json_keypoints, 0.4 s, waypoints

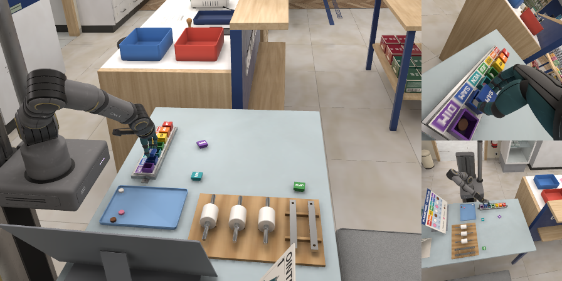R 319 189 903, -1 0 -100, 2 100 0, 28, tips 14 19 104, 17 60 105, 3 60 105. Base. Camera 749 -1008 1682, -15 84 -51, 99 15 -5
{"arm": {"points": [320.2, 188.2, 1023.4, 318.5, 164.8, 903.3, 319.4, 212.7, 903.5], "thumb": [13.8, 19.4, 104.3], "index": [16.8, 59.9, 105.2], "middle": [3.3, 60.1, 104.8]}, "base": [0.0, 0.0, 0.000]}

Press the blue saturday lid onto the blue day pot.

{"arm": {"points": [321.1, 188.4, 1018.7, 319.8, 171.9, 898.6, 319.7, 205.3, 898.7], "thumb": [14.8, 47.4, 94.3], "index": [16.9, 40.8, 99.1], "middle": [4.2, 50.7, 101.7]}, "base": [0.1, -0.1, 0.000]}
